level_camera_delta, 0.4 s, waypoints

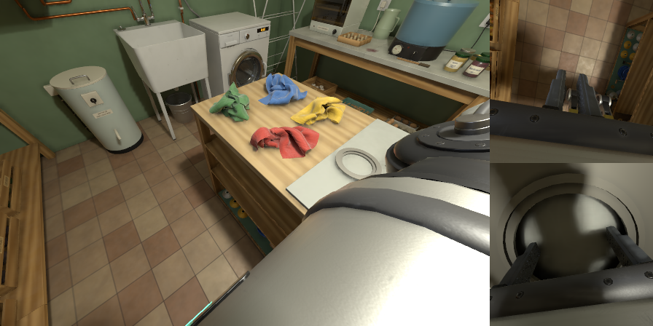R 627 447 343, -1 100 1, -64 -2 77, 96. L -415 183 60, -16 97 20, 78 0 62, 18. Base. Head -38 50. Camera 472, 0 77 64, 100 0 0

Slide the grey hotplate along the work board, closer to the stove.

R530490450499501499514 L500500499500500500500 B500500501 E502500
